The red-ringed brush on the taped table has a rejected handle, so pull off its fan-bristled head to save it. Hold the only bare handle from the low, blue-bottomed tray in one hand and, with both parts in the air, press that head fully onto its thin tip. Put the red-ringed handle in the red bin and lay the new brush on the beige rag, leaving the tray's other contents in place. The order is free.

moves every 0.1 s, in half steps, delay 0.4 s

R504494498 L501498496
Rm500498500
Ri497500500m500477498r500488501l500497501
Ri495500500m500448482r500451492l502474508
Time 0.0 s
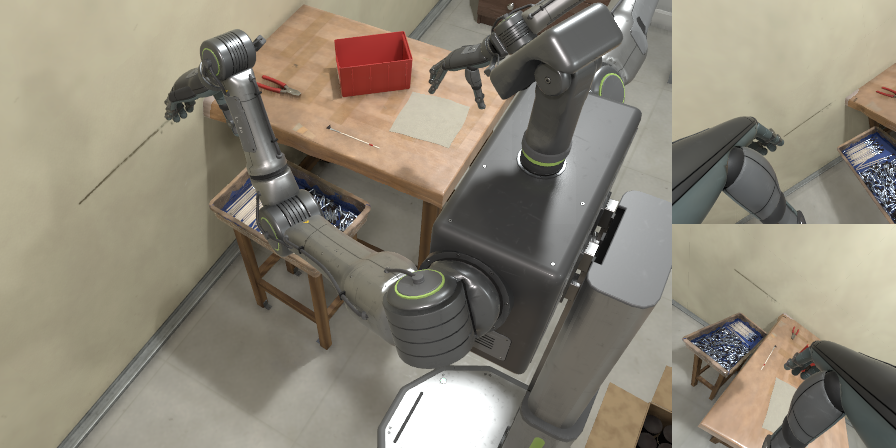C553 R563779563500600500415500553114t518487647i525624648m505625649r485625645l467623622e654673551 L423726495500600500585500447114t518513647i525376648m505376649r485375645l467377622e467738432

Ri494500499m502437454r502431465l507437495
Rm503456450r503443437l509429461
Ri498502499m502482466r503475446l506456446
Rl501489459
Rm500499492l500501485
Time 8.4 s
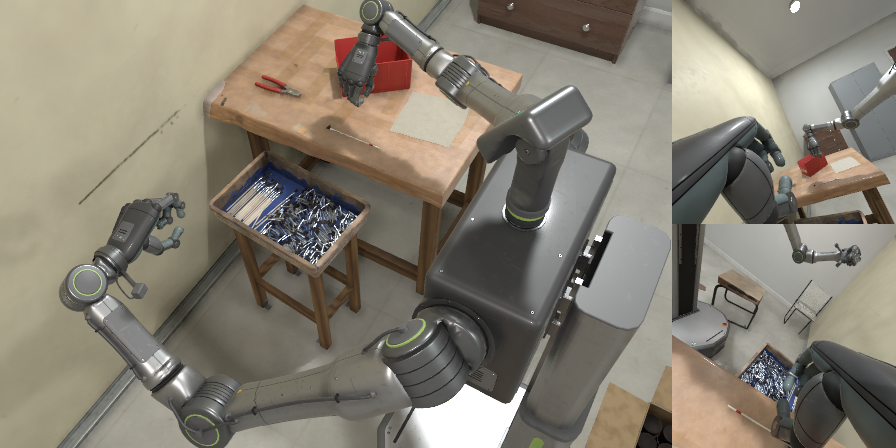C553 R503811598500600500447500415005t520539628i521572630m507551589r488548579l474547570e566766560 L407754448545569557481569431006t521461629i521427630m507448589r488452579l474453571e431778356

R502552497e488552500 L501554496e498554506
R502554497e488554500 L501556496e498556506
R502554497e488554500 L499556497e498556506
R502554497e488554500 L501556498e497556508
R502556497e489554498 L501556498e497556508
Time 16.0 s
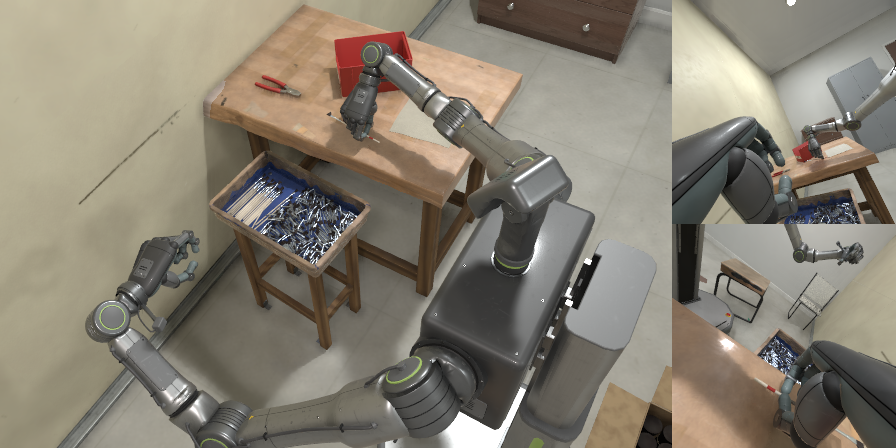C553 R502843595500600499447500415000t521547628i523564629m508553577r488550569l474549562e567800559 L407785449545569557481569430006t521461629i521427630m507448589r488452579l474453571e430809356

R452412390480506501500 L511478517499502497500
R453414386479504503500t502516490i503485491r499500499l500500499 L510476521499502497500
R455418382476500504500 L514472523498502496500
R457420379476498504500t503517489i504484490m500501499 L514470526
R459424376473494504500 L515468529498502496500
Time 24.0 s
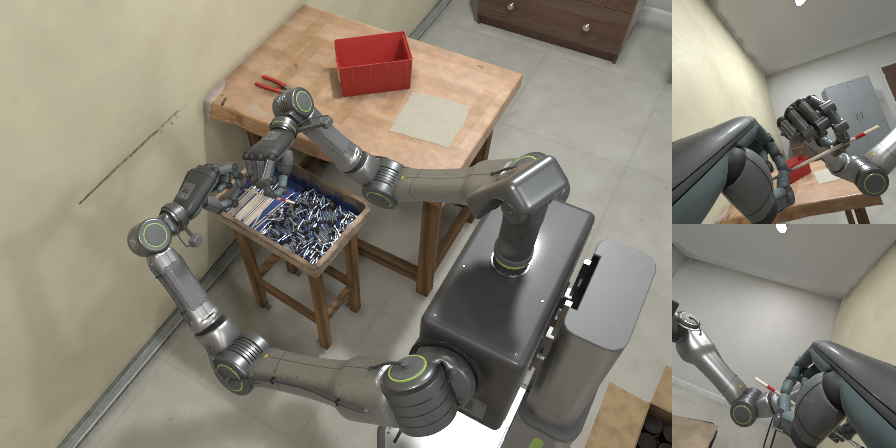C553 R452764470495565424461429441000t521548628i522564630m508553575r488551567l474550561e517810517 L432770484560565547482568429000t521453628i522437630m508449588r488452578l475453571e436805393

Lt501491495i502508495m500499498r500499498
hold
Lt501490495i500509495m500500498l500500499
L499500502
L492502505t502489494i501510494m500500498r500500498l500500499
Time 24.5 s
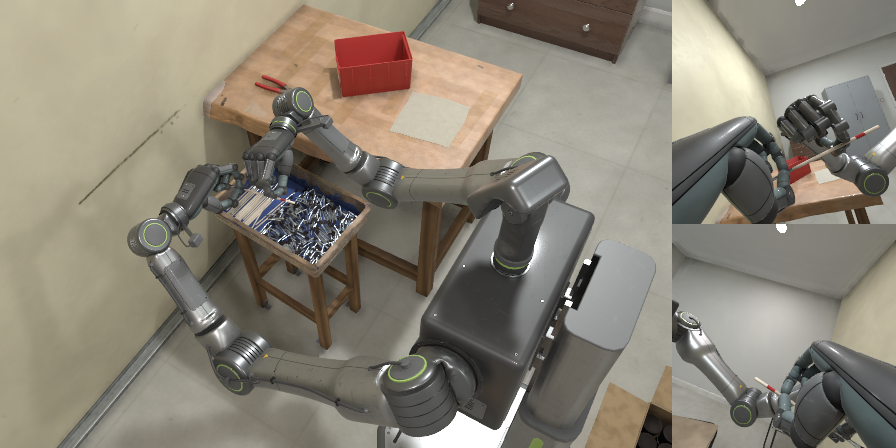C553 R452764470495565424461429441000t521548628i522564630m508553575r488551567l474550561e517810517 L431770484560565547482568429000t521453628i523437630m508449583r488451574l475453567e436805393

L486504507
L482504510t502488493i503511493l501500499
L476504511t500487492m500500499
L472506513
L469506515t499486491i503512492m500500499r499499499l500499499
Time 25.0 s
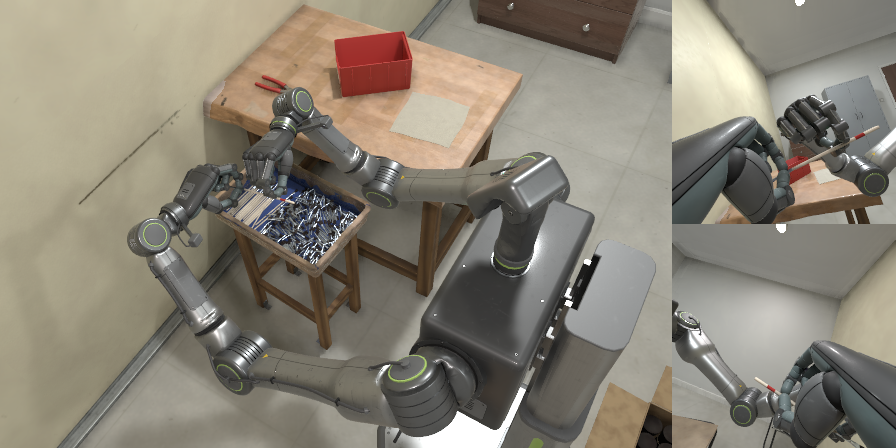C553 R452764470495565424461429441000t521548628i522564630m508553575r488551567l474550561e517810517 L431770484560565547482568429000t521453628i522438630m508448581r488451572l474452565e436804393

L470506516
L473504516t500484490i503513491m500500499r500499498
hold
Lt500483490i503514491m500499498l500500499
Lt500483489i503515490
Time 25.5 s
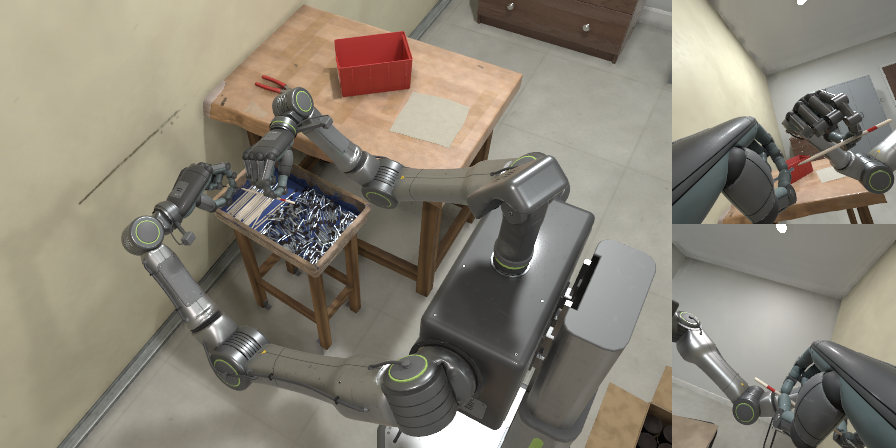C553 R452764470495565424461429441000t521548628i522564630m508554575r488551567l474550561e517810517 L427771487560565547482568429000t523453628i522438630m508448579r488451571l475452564e435801395

hold
Lt500482488i503516489m500500499r499500499l501500499
hold
R505500508500502500500 Lt500481488i503517488m500500499r500499499
R510502525498510496500
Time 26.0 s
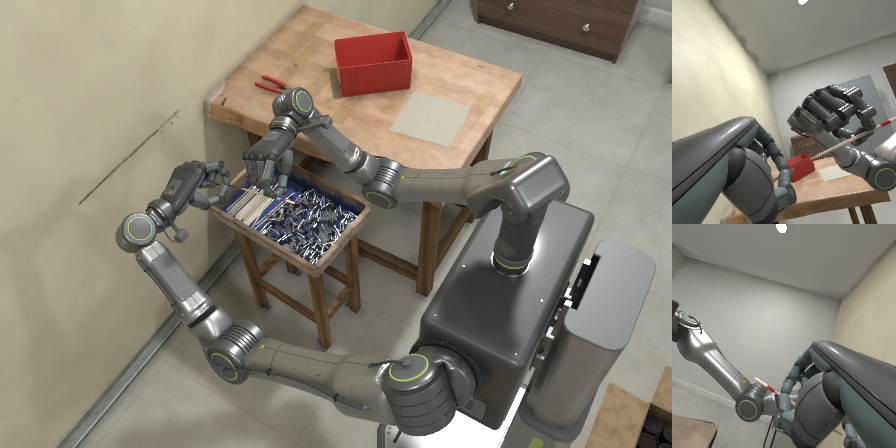C553 R452764470495565424461429441000t521548628i522564630m508553575r488551567l474550561e517810517 L423772489560565547482568429000t523453629i523438630m508447577r488450569l474451563e434798396

R518508552496520495500 Lt500480487i503518488m500500499r500499499l500499499
R527512580494530491500
R536518602490538489500
R540520614489542488500
R542522623489546488500
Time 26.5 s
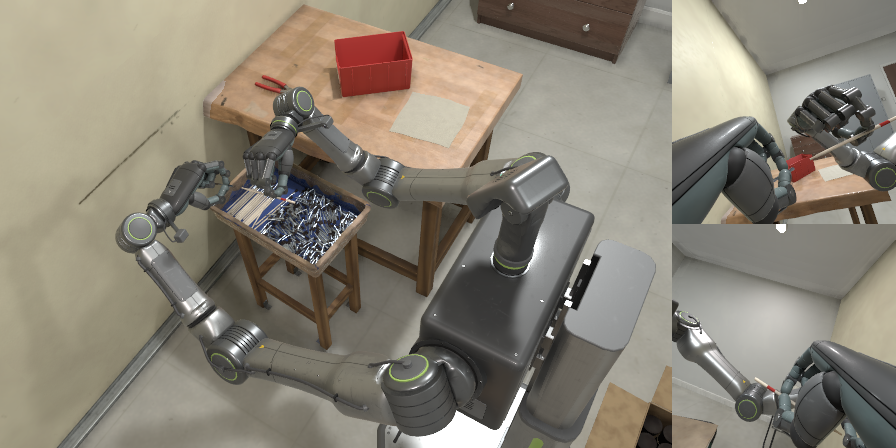C553 R452764471495565424460429442000t521548628i522564630m508553575r488551567l474550561e517810518 L423772489560565547482568429000t523453629i523438630m508447576r488449568l474451562e434798396

R543520625490546486500i504482487
R543520625488548485500
R544520624488548485500
R544522624487548487500
R544522624489548488500
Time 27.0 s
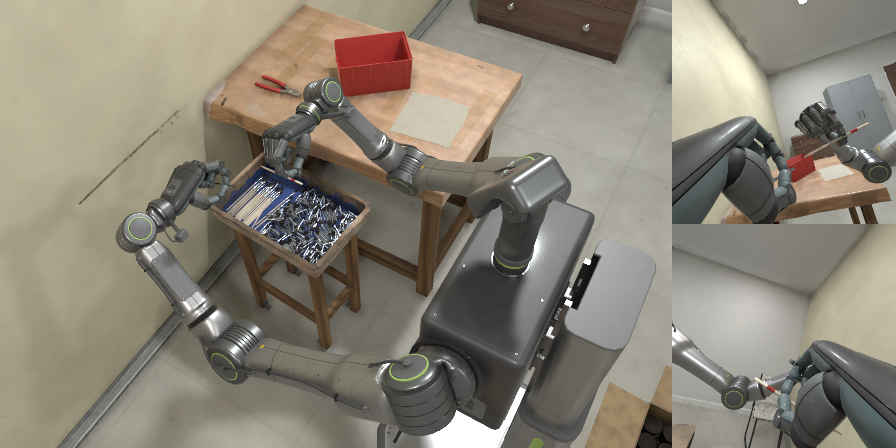C553 R458768489481562424443430457000t521548628i522564630m508554575r488551567l474550561e536816533 L423772489560565547482568429000t523453629i523438630m508447575r488449567l474450561e434798396

R544522624489548488500
R542520623490548486500
R542520623488548485500
R540518622488548485500
R541520620490548486500
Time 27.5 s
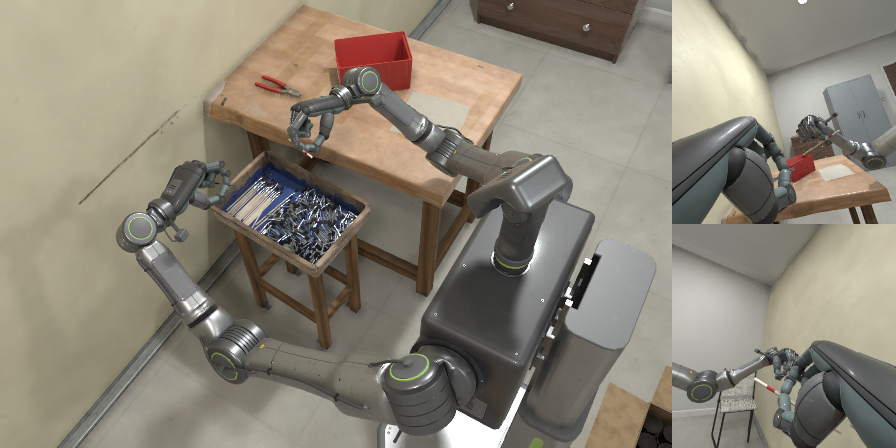C553 R466772514462558428427433484000t521548628i523564630m508554575r488551567l474550561e564816549 L423772489560565547482568429000t523453629i523438630m508447575r488449567l474450561e434798396

R540518622490548486500
R540520622490548486500
R540518622490548486500
R540520622490548486500
R539518620490548486500
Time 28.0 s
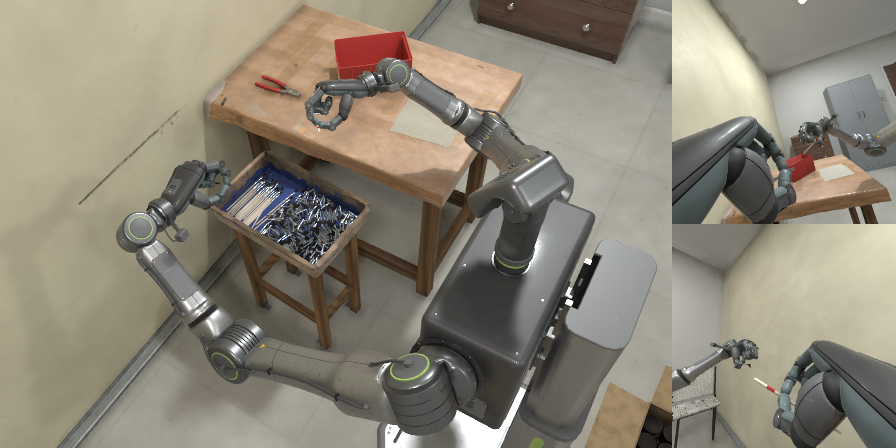C553 R473776539446557438421441514000t521548628i523564630m508554575r488551567l474550561e591810557 L423772489560565547482568429000t523453629i523438630m508447575r488449567l474450561e434798396

R539518620490550486500
R539518620490550486500
R539518620490550486500
R539518620490550486500
R537518622490550486500
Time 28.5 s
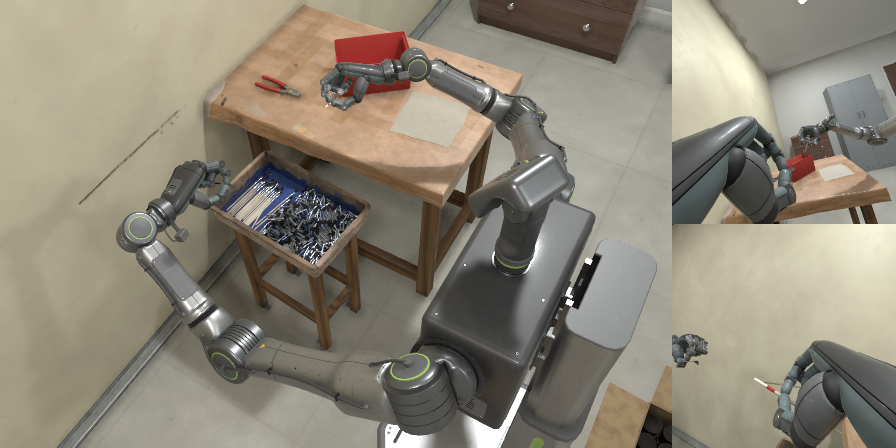C553 R481780563434559453425450543000t521548628i523564630m508554575r488551567l474550561e610801561 L423772489560565547482568429000t523453629i523438630m508447575r488449567l474450561e434798396

R537518622490550486500
R537518622490550486500
R536518621490550486500
R536518621490550486500
R536516621490550486500
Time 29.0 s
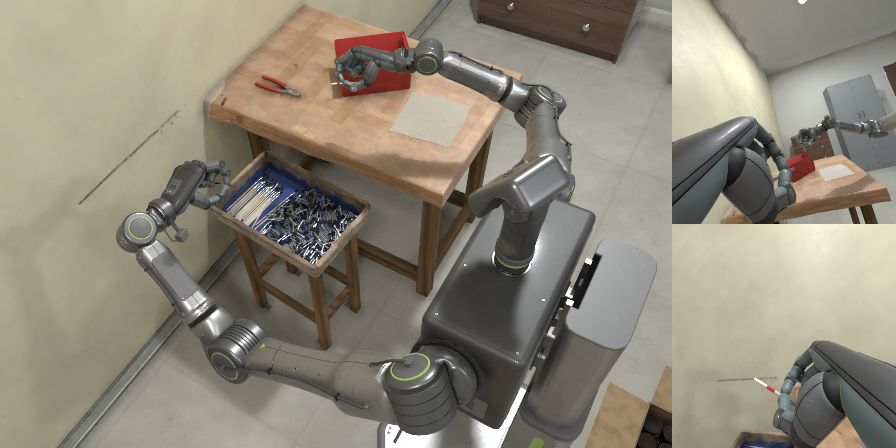C553 R489784588427562471439461569000t521548628i523564630m508554575r488551567l474550561e620793562 L423772489560565547482568429000t522453629i523438630m508447575r488449567l474450561e434798396

R535516623490550486500
R535516623490550486500
R535518623488550485500
R533518622488550485500
R533520622489550483500
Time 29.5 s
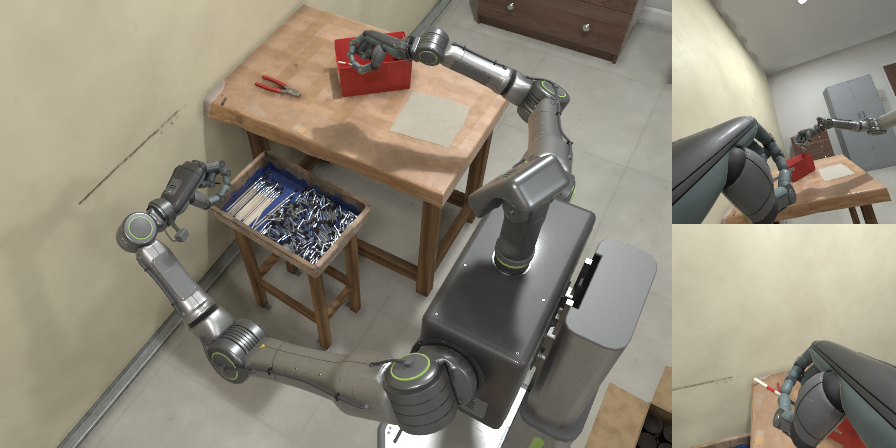C553 R496788612427567490461471587000t521548628i523564630m508554575r488551567l474550561e621789563 L423772489560565547482568429000t522453629i523438630m508447575r488449567l474450561e434798396

R532518619489552483500
R532520619491552485500 Lt499480486r500500499
R531520621491552485500
R529528617490548486500
R524540606490544486500
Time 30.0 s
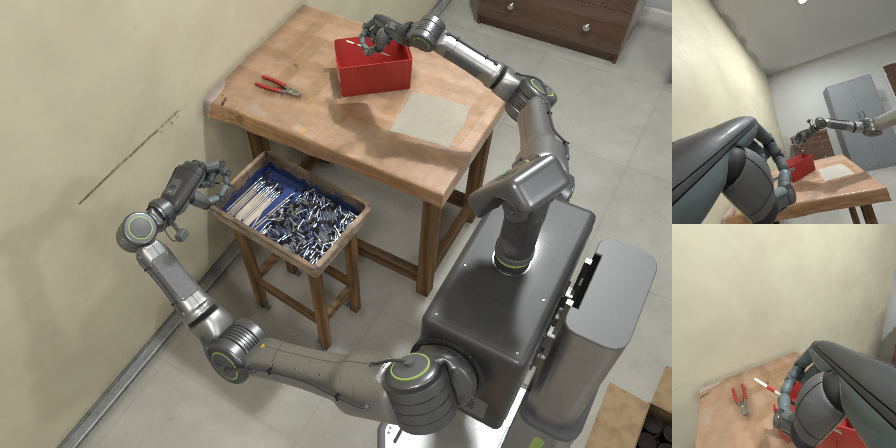C553 R504792637432573506488481597000t521548628i523564630m508554575r488551567l474550561e612789565 L423772489560565547482568429000t522453629i523438630m508447575r488449567l474450561e434798396

R518556586493536488500
R514566564495528490500
R508574543497518493500
R501580527498512496500
R499582516
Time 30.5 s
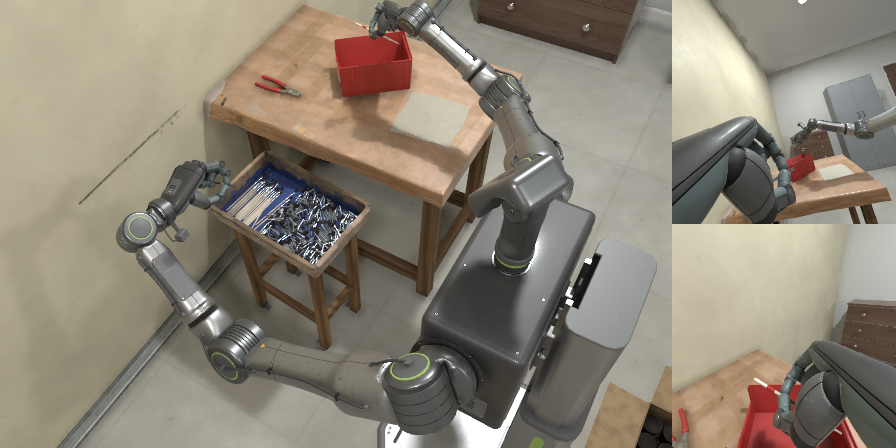C553 R511797661444580520518488598000t521548628i523564630m508554575r488551567l474550561e595788567 L423772489560565547482568429000t522453629i523437631m508447575r488449567l474450561e434798396

R496586509
R496580507
R498570503
R497550501
R498528499
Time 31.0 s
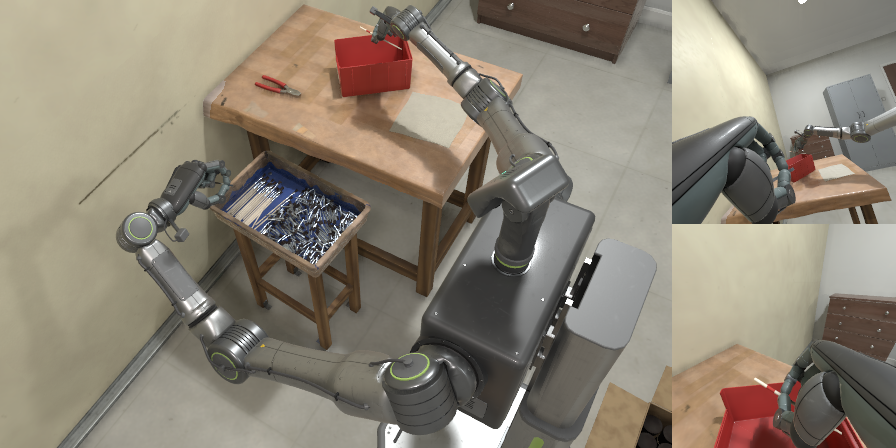C553 R513811672450583524530490595000t521548628i523564630m508554575r488551567l474550561e585790566 L423772489560565547482568429000t522453629i523437631m508447575r488449567l474450561e434798396

R499512497
hold
hold
hold
hold
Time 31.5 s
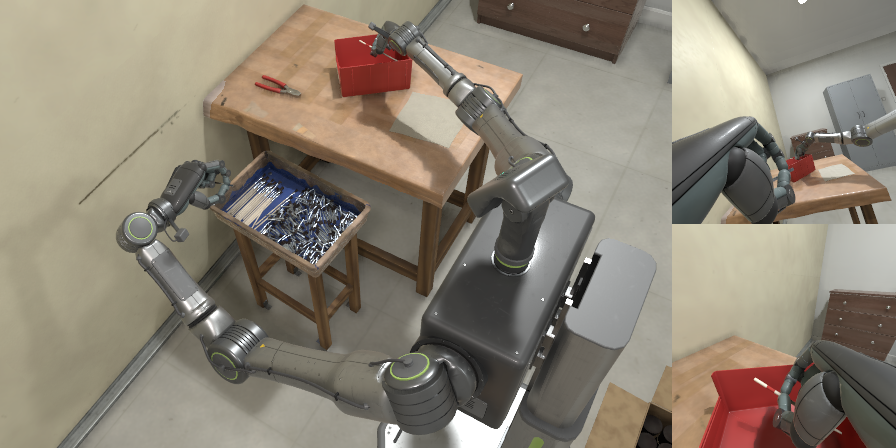C553 R513824673450583525530490595000t521548628i523564630m508554575r488551567l474550561e582795564 L423772489560565547482568429000t521453629i523437631m508447575r488449567l474450561e434798396

hold
R500494493
hold
hold
hold
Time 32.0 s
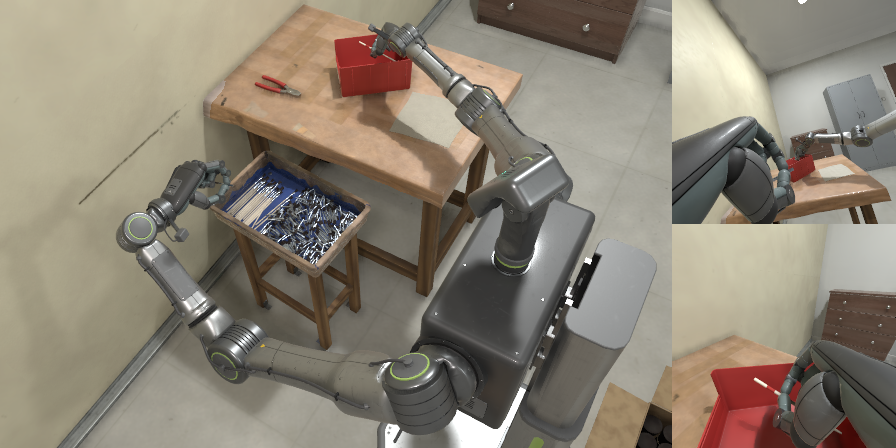C553 R513825673450583525531490595000t521548628i523564630m508554575r488551567l474550561e581795564 L423772489560565547482568429000t521453628i523437631m508447575r488449567l474450561e434798396

hold
Rt501511494i502489493
Rt500501500i500499500
Rt500499500i500501500
hold
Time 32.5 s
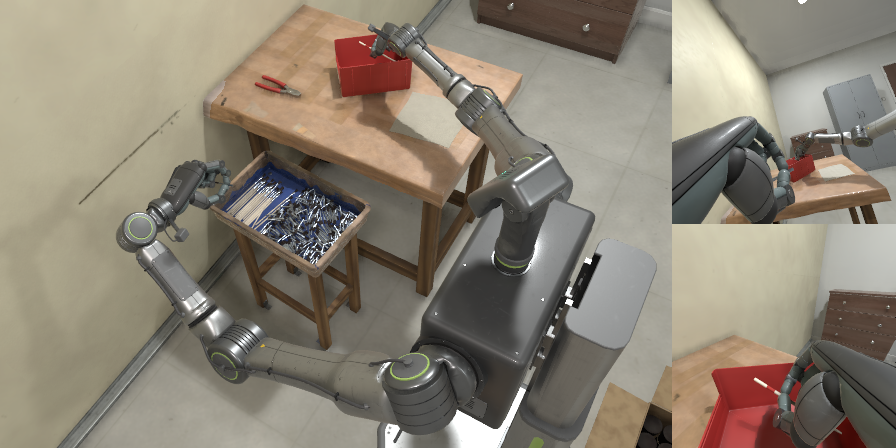C553 R512825673450583525531490595000t521548628i523564630m508554575r488551567l474550561e582795564 L423772489560565547482568429000t521453628i523437631m508447575r488449567l474450561e434798396

Rt500498500i500502500
Rt500497500i500503500m500499503r500499502l500499502
Rt500494500i499506500m500499506l501498503
Rt500494500i499506500m500498508r500498507l501496504
Rm500499508r500499505l500499504
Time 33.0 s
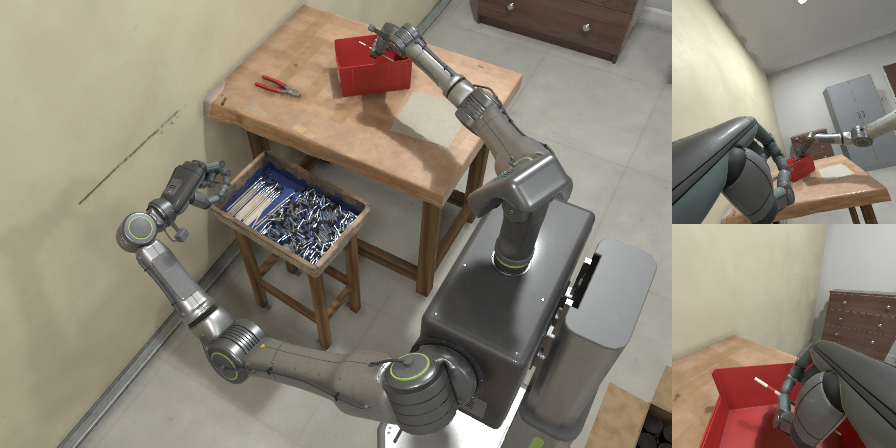C553 R512825673450583525531490595000t521547628i522565630m508553575r488551567l474550561e582795564 L423772489560565547482568429000t521453628i523437631m508447575r488449567l474450561e434798396

Rm500500503l501499504
Rm500500503r500500502
Rm500500503r500500502l501500502
Rr500500502l500500502
Rr500500502l500500502
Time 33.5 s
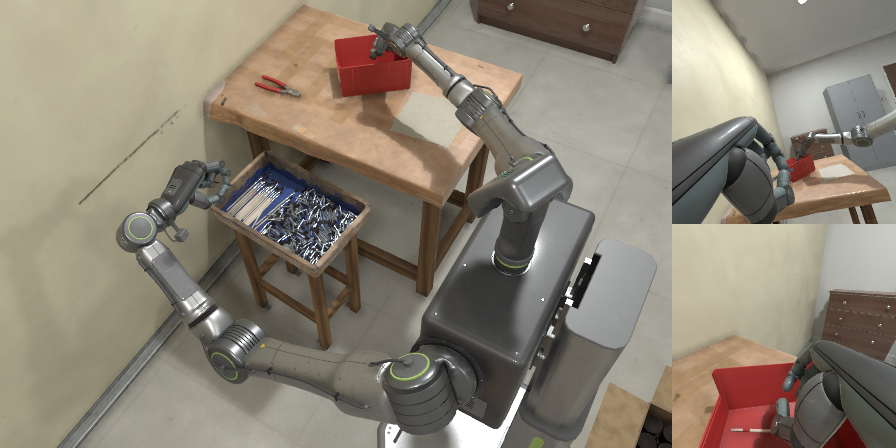C553 R512825673450583525531490595004t521540628i521572630m508551584r488549573l474547565e582795564 L423772489560565547482568429000t521453628i523437631m508447575r488449567l474450561e434798396

Rm500501501r500500502l500500502
Rr500500502l501500502
Rr500499502
hold
hold
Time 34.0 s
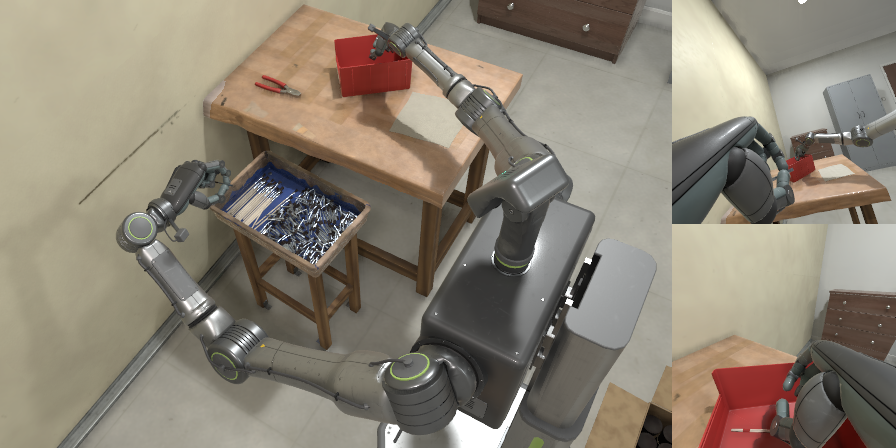C553 R512825673450583525531490595005t521539629i521572630m508551588r488549576l474546569e582795564 L423772489560565547482568429000t520453628i523437631m508447575r488449567l474450561e434798396

R502476494t500501500i500499500
R502452489
R500418481501498498500
R492396468502494497500
R470396447503484492500
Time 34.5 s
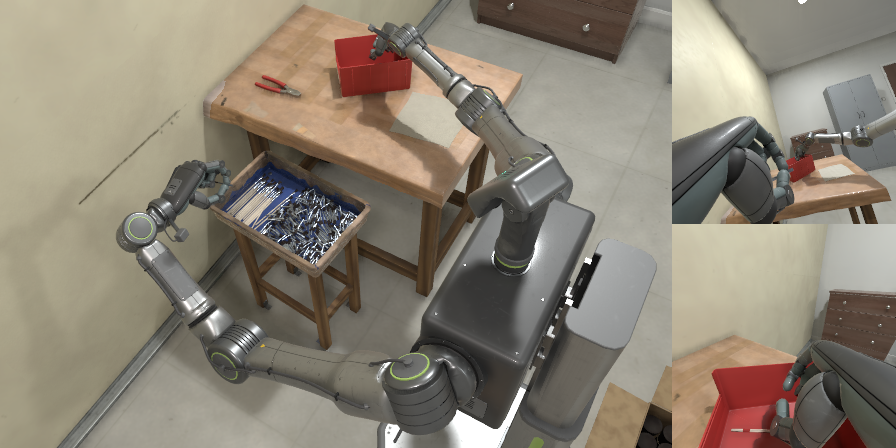C553 R512825673450583525531490595005t521539629i521572630m508552588r488548579l475546571e582795564 L423772489560565547482568429000t520453628i523437631m508447575r488449567l474450561e434798396

R446414425503474488500
R422448407503464485500
R407480397504458483500 Lt502480486
R398504393505456482500
R396514392506454480500
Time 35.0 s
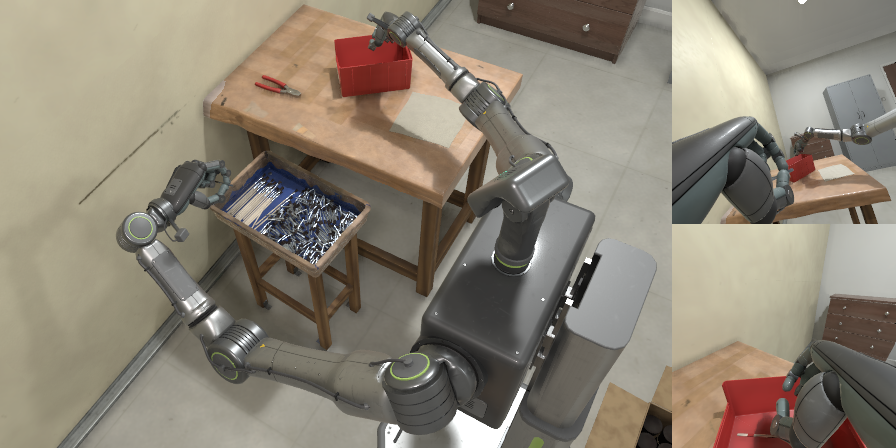C553 R511811669451584525528488595004t521540628i521572630m508552588r488548579l475546571e584792565 L423772489560565547482568429000t520452628i523437631m508447575r488449567l474450561e434798396

R394518391506454480500
R394518391504454479500
R396518389503454481500
R396518389503454481500
R394518391505454482500
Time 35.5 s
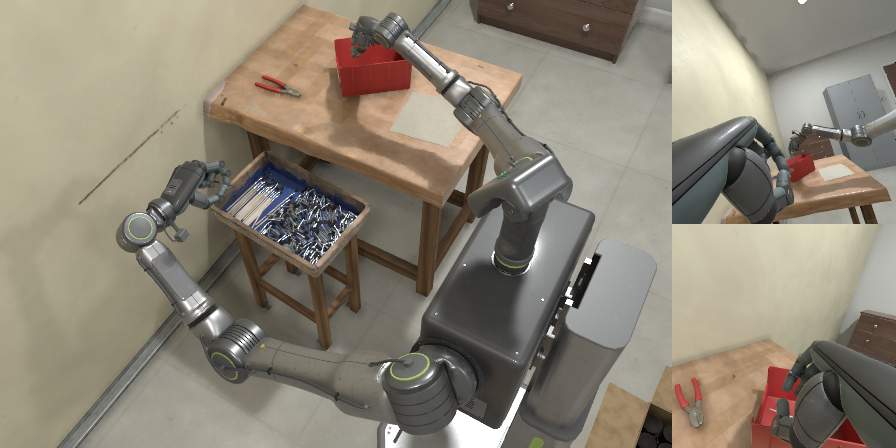C553 R494807651456588515502484599004t521540628i521572630m508552588r488548579l475546571e579795564 L423772489560565547482568429000t520452628i523437631m508447575r488449567l474450561e434798396

R394520391506454480500
R394518391506454480500
R394518391506454480500
R396518389506454480500
R396518389505454482500
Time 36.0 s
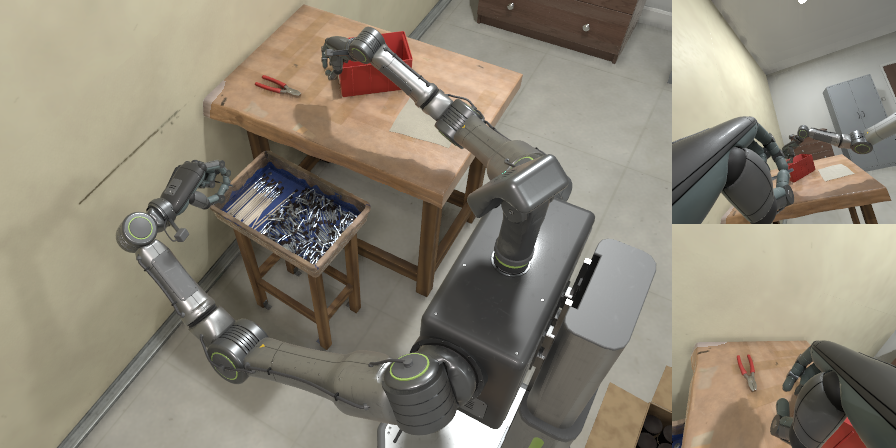C553 R474812631465594506470483594004t521540628i521572630m508552588r488548579l475546571e566801558 L423772489560565547482568429000t520452628i523437631m508447575r488449567l474450561e434798396

R396520389503454481500
R394520388503454481500
R394520388506454480500
R394522388506456480500
R398530389505458482500 Lt503480486
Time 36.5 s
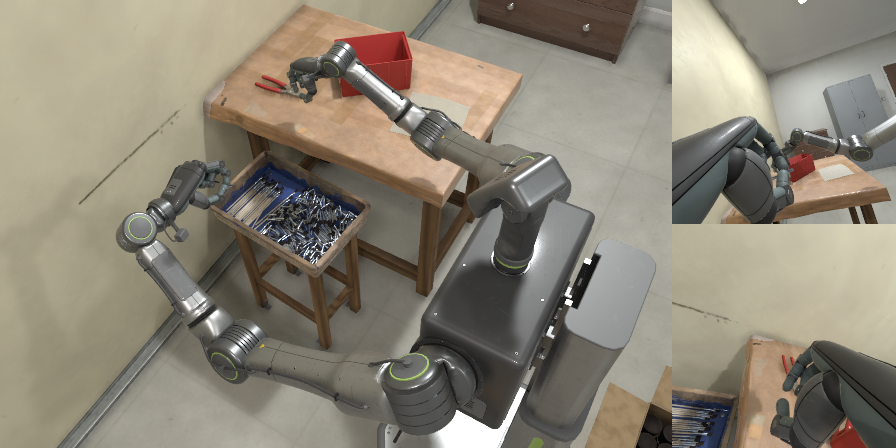C553 R453816611478597501441486580004t521540628i521572630m508552588r488548579l475546571e549803551 L423772489560565547482568429000t520452628i523437631m508447575r488449567l474450561e434798396

R404540390505462484500
R413556391504466486500
R423570395505472489500
R438582405503480492500
R452586416503488495500
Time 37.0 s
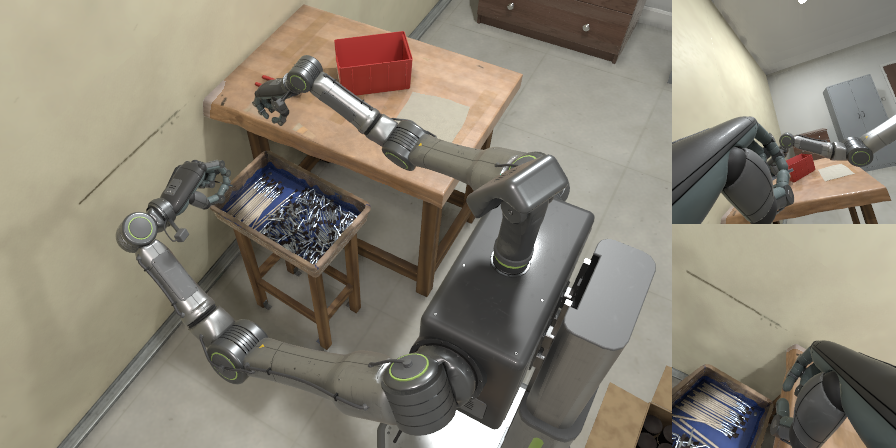C553 R433821590492600498419494558004t521540628i521572630m508552588r488548579l475546571e530800540 L423772489560565547482568429000t520452628i523437631m508447575r488449567l474450561e434798396

R468578436501494498500
R480562454
R490538472
hold
hold
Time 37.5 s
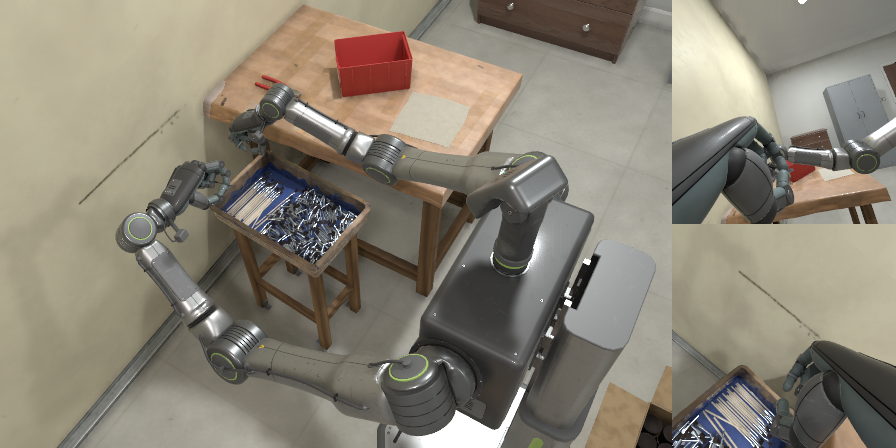C553 R418835572500600499410500543004t521540628i521572630m508552588r488548579l475546571e517800527 L423772489560565547482568429000t520452628i523437631m508447575r488449567l474450561e434798396

hold
hold
hold
hold
hold
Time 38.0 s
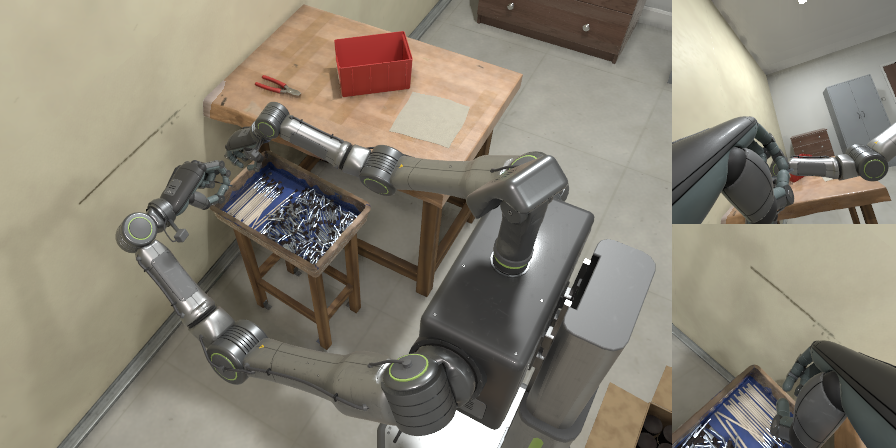C553 R415843566500600500409500542004t521540628i521572630m508552588r488548579l475546571e516803523 L423772489560565547482568429000t520452628i523437631m508447575r488449567l474450561e434798396

R504498501
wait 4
R502500497 L501500498
R502506497e493502500 L501508498e498506503
R502520497e493514500 L501520498t504480486i503518488e498518503
R504534498e493528500 L504536498e498534503
R503548499e494538498 L501548498e501544503
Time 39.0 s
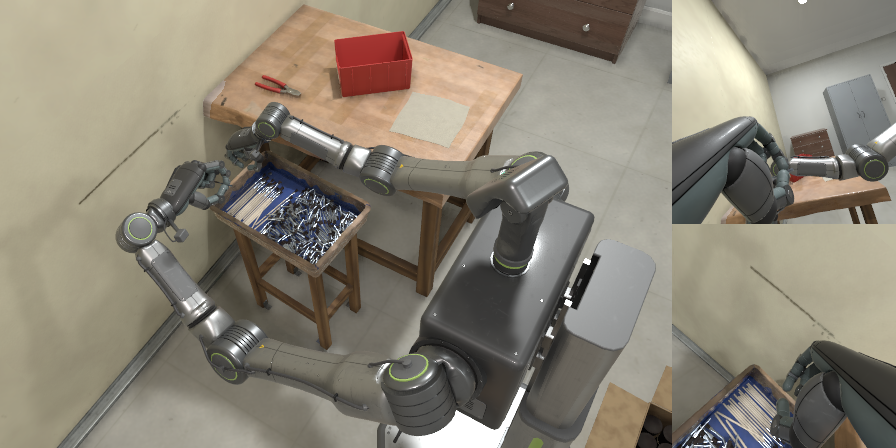C553 R415843567500600500409500542004t521540628i521572630m508552588r488548579l475546571e516803523 L423772489560565547482568429000t520452628i523437631m508447575r488449567l474450561e434798396

R503560499e494546498 L504562498e502554501
R503564499e494548498 L503564499e502558501
R502560497e494550498 L504562498e501556503
R502556497e494548498 L501556498e501554503
R502552497e494548498 L502552497e498552503
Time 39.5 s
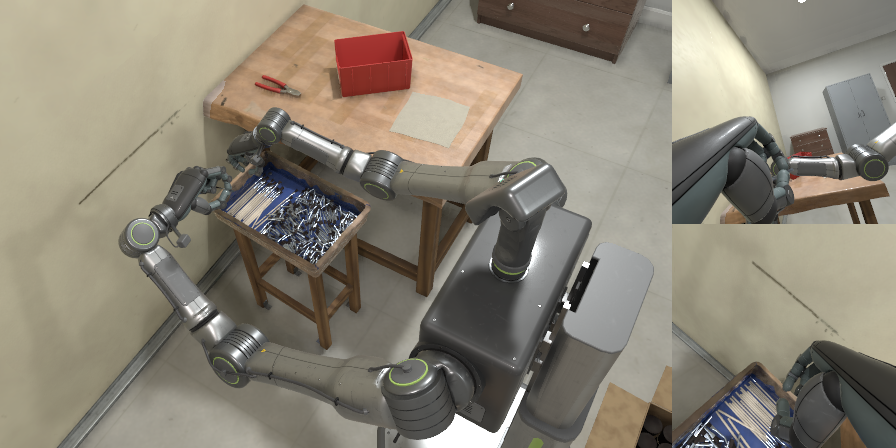C553 R415849566500600500409500542004t521540628i521572630m508552588r488548579l475546571e516808523 L423778489560565547482568429000t520452628i523437631m508447575r488449567l474450561e434803396

R503554499e493548500 L501554498e498552503
R503556499e493550500 L501556498e499554504
R503556499e493550500 L503558499e499556504
R503558499e494550498 L503558499e501556503
R504554498e494548498 L504556498e501554503
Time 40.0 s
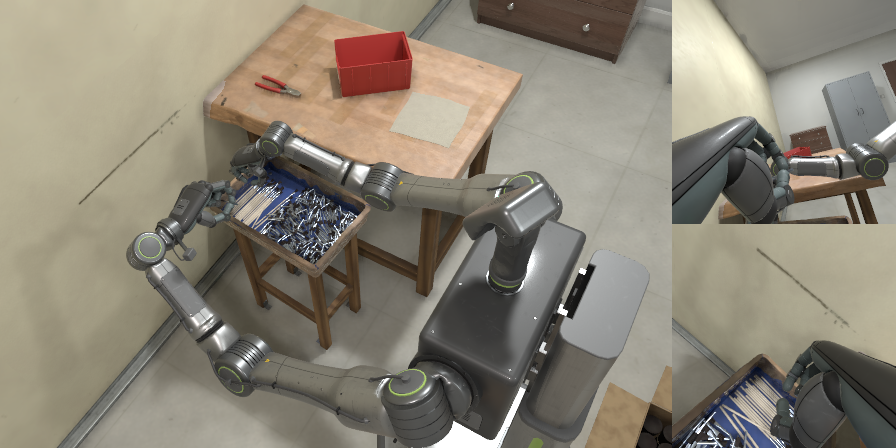C553 R415861566500600500409500542004t521540628i521572630m508552588r488548579l475546571e516819523 L423790489560565547482568429000t520452628i523437631m508447575r488449567l474450561e435815396

R504552498e494546498 L502552497e501550503
R502548497e494544498 L502550497e498548503
R502550497e493544500 L501550498e498548503
R501550498e493544500 L501550498e499550504
R501550498e493546500 L503550499e498550503
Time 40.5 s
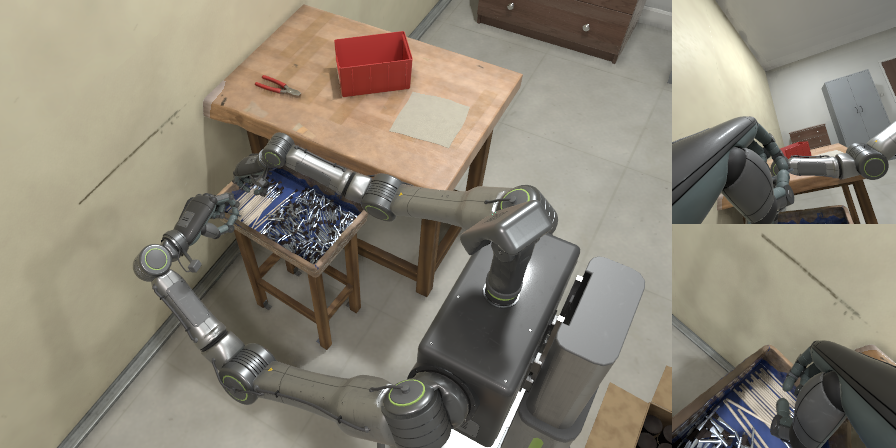C553 R415873567500600500409500542004t521540628i521572630m508552588r488548579l475546571e516830523 L423801489560565547482568429000t520452628i523437631m508447575r488449567l474450561e435826396

R503552499e493548500 L503552499e499552504
R503552499e494548501 L503552499e499552504
R503552499e496548499 L501554498e499552504
R501548498e494546501 L501548498e498550503
R502538497e494542501 L501540498e495544504
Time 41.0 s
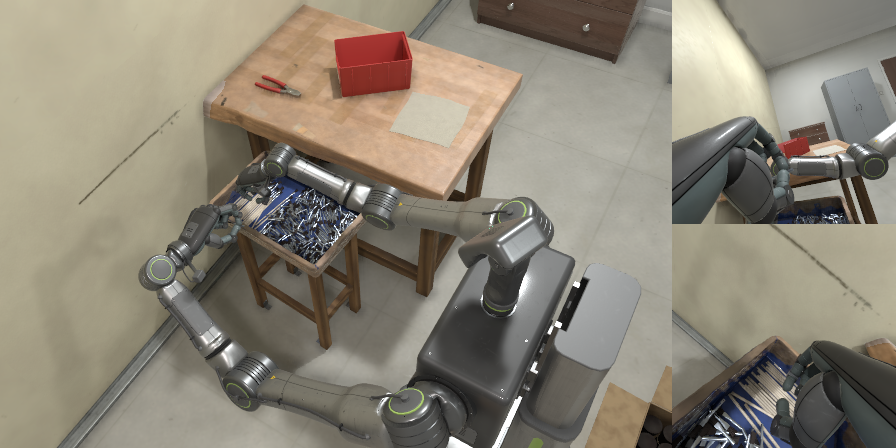C553 R415883566500600500409500542004t521540628i521572630m508552588r488548579l475546571e516840523 L423811489560565547482568429000t520452628i523437631m508447575r488449567l474450561e435836396

R502524497e494528501 Le497530505
L504512498
L504502498
Lt505479486
hold
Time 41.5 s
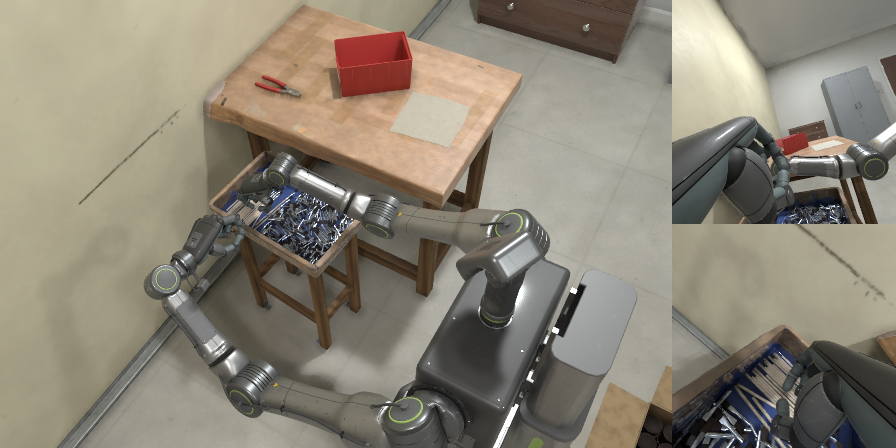C553 R415893566500600500409500542004t521540628i521572630m508552588r488548579l475546571e516851523 L423821489560565547482568429000t520452628i523437631m508447575r488449567l474450561e435846396

hold
R504512498500498500500
R505524496
R505530496
R502528497
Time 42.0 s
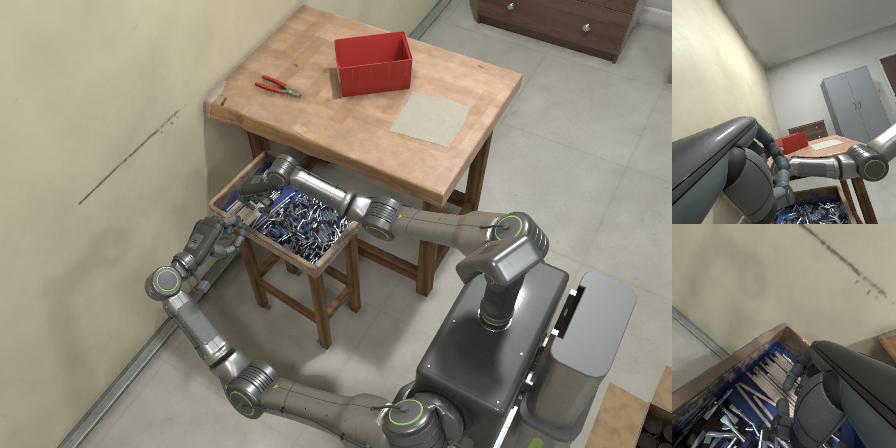C553 R415894566500600500409500542004t521540628i521572630m508552588r488548579l475546571e516854523 L423822489560565547482568429000t520452628i523437631m508447575r488449567l474450561e434848396

R502524497
R504522498
R504520498
R503518499
R501512498
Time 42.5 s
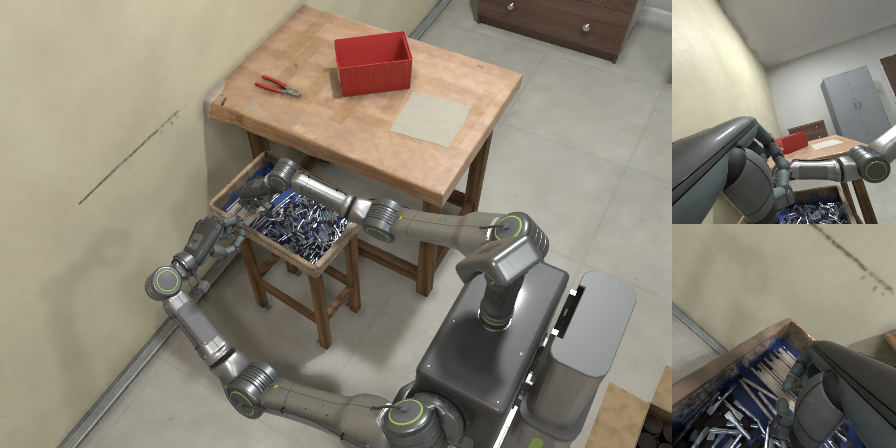C553 R415898566500600500409500541004t521540628i521572630m508552588r488548579l475546571e516855522 L423822489560565547482568429000t520452628i523437631m508447575r488449567l474450561e434848396

hold
hold
R504504498
R504504498501500498500
hold
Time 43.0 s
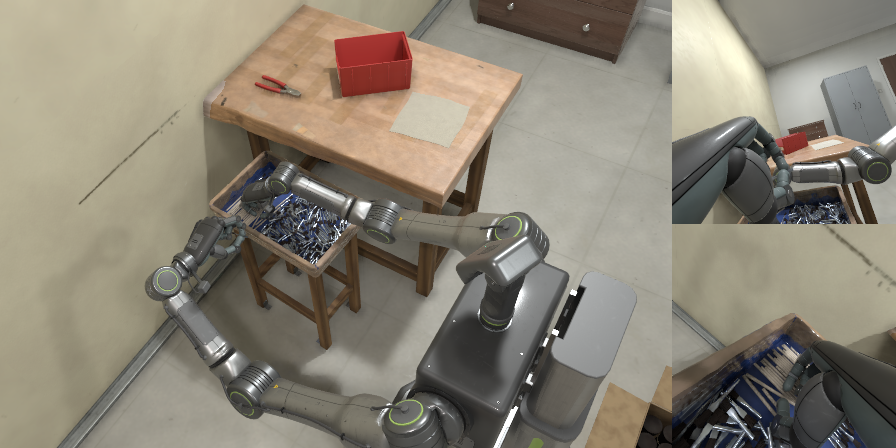C553 R415901566500600500409500541003t521540628i522571629m508552588r488548579l475546571e516856522 L423822489560565547482568429000t520452628i523437631m508447575r488449567l474450561e434848396

Rt500500499
hold
Rt500502500i500499501
Rt500504500i500496501
hold
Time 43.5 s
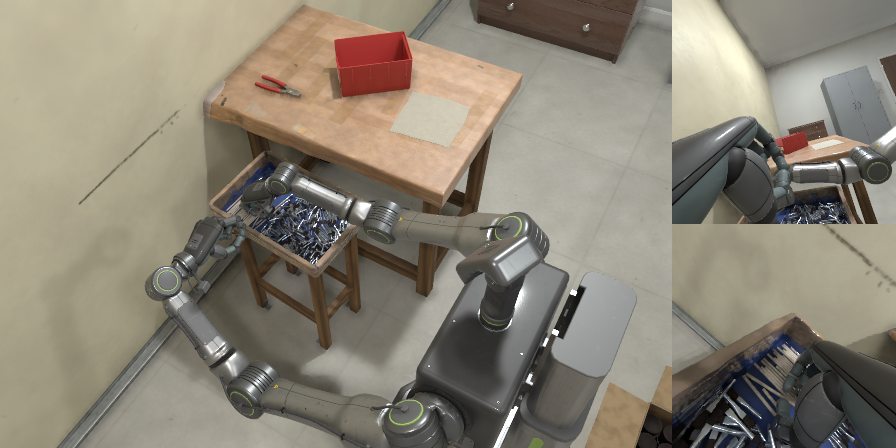C553 R415901566500600500409500541003t521540628i522571629m508552588r488548579l475546571e516856522 L423822489560565547482568429000t520452628i523437631m508447575r488449567l474450561e434848396

Rt500504500i500496501
Rt500503500i501496501
Rt500503500i501496501
Rt500503500i500496501
Rt500500499i499500500
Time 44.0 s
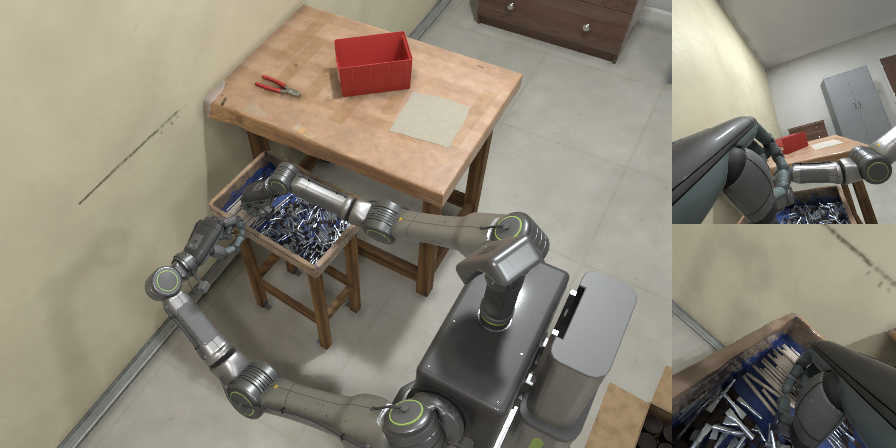C553 R415902566500600500409500541000t521544628i522567629m508552588r488548579l475546571e516856521 L423822489560565547482568429000t520452628i523437631m508447575r488449567l474450561e434848396

Rt500503498i500499499m500500498r500500498l500500498
Ri500498498m500500496r500500496l500500497
Rt500504498l501500497
Rm500500496r500500496l501501497
Rm500500496r500500497l501501497
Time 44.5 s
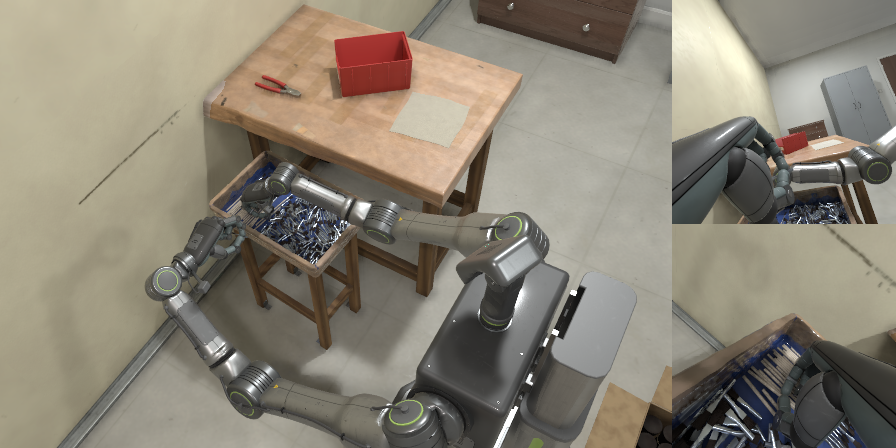C553 R415901566500600500409500541000t521546628i522563629m508552588r488548578l475546571e516856521 L423822489560565547482568429000t520452628i523437631m508447575r488449567l474450561e434848396

Rm500500496r500500497l500500497
Rm500500496r500501497l500500497
hold
Ri500497500m500501497r500501498l500501498
R504500498 Lt506479485i503517488
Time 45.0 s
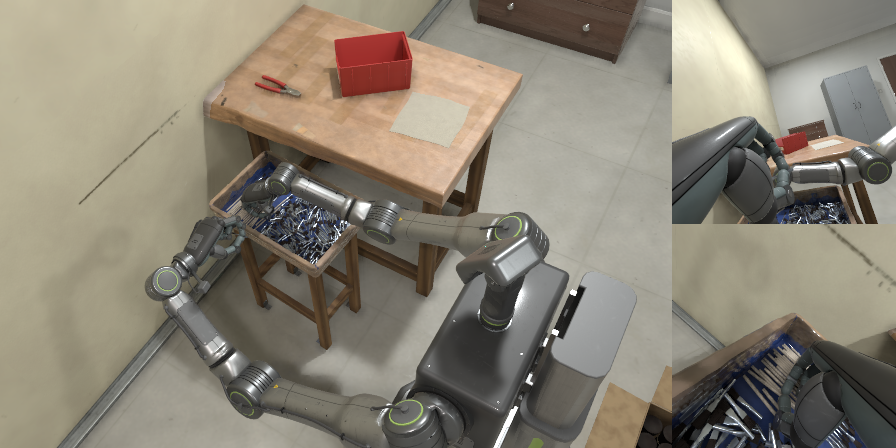C553 R415902566500600500409500541000t521546628i522563628m508552582r488548573l475547566e516856521 L423822489560565547482568429000t520452628i523437631m508447575r488449567l474450561e434848396

R504494498r499501498l500501499
R503490499
R503484499
R503476499
R503464499
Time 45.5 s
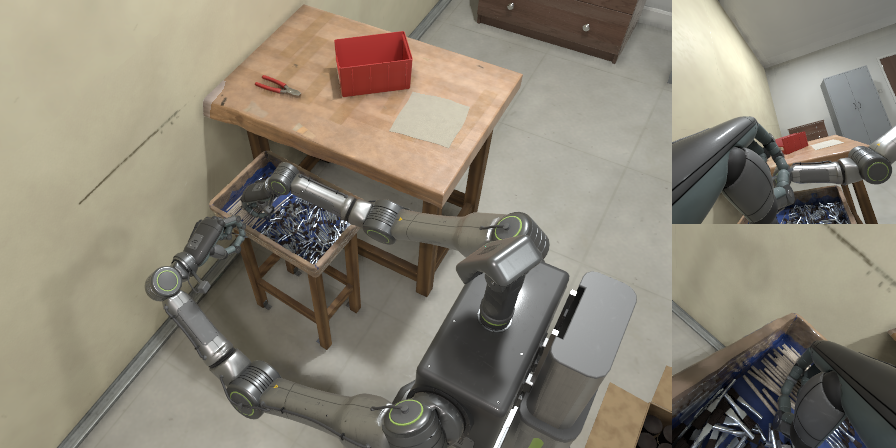C553 R415901566500600500409500541000t521546628i522563629m508553577r489549569l474548563e516856521 L423822489560565547482568429000t521452628i523437631m508447575r488449567l474450561e434848396

R503458499
R503454499
R503460499
R501470498i501496498r500501500
hold
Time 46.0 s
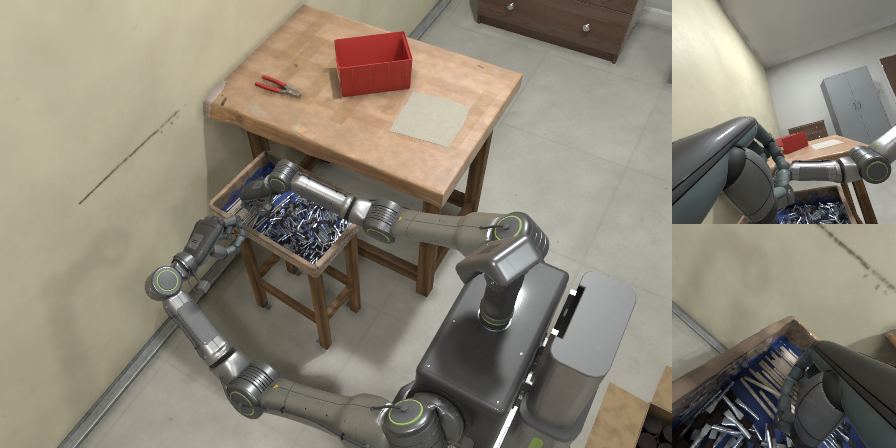C553 R415898566501600500409500541000t520547628i522563630m508553577r488550568l474549562e516855522 L423822489560565547482568429000t521452628i523437631m508447575r488449567l474450561e434848396

hold
hold
hold
hold
hold
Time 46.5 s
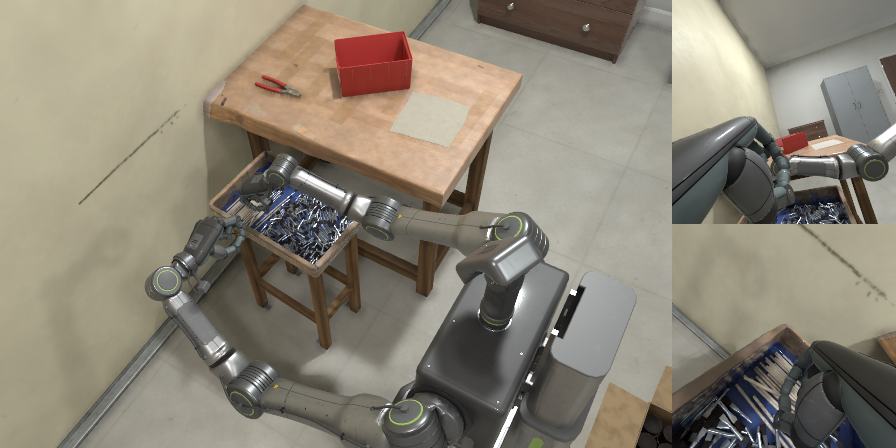C553 R415892566501600500409501541000t520547628i523563630m508553577r488550569l474549562e516854523 L423822489560565547482568429000t521452628i523437631m508447575r488449567l474450561e434848396

hold
hold
hold
hold
hold
